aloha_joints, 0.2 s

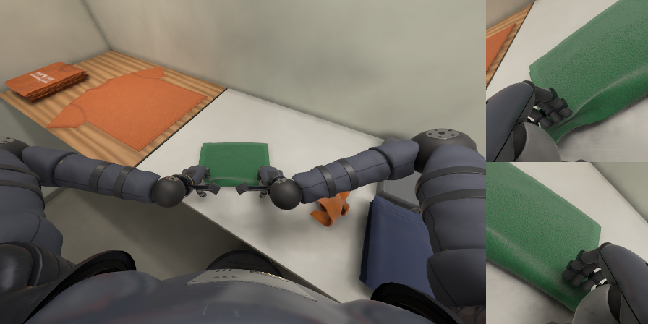R joints 81 28 -116 130 23 -81 115, 406 -32 24, 5 11 -99, 100 8 6, 54, tips 15 12 124, 21 81 125, 4 82 125, -13 82 121, -28 84 109. L joints 78 57 -117 141 13 -76 109, 388 173 23, 6 -9 -99, -100 -7 -5, 54, tips 14 -12 124, 21 -82 125, 4 -82 125, -13 -82 121, -27 -84 109. Torso joints 663. Base. Head 6 54. Camera 122 8 564, 58 6 -81, 10 -100 0
[1.354, 0.991, -2.046, 2.452, 0.234, -1.325, 1.895, 0.56, 0.014, -0.012, 0.124, 0.021, -0.082, 0.125, 0.004, -0.082, 0.125, -0.013, -0.082, 0.121, -0.027, -0.084, 0.109, 1.421, 0.481, -2.019, 2.264, 0.404, -1.415, 2.005, 0.56, 0.015, 0.012, 0.124, 0.021, 0.081, 0.125, 0.004, 0.082, 0.125, -0.013, 0.082, 0.121, -0.028, 0.084, 0.109, 0.663, 0.000, 0.000, 0.000, 0.099, 0.948]

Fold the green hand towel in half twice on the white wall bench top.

[1.317, 1.008, -2.056, 2.460, 0.133, -1.319, 1.928, 0.57, 0.015, -0.012, 0.124, 0.021, -0.081, 0.125, 0.004, -0.082, 0.125, -0.013, -0.082, 0.121, -0.027, -0.084, 0.109, 1.396, 0.488, -2.039, 2.276, 0.318, -1.429, 2.034, 0.57, 0.015, 0.012, 0.124, 0.021, 0.082, 0.125, 0.004, 0.082, 0.125, -0.013, 0.082, 0.121, -0.028, 0.084, 0.109, 0.663, 0.000, 0.000, 0.000, 0.098, 0.948]
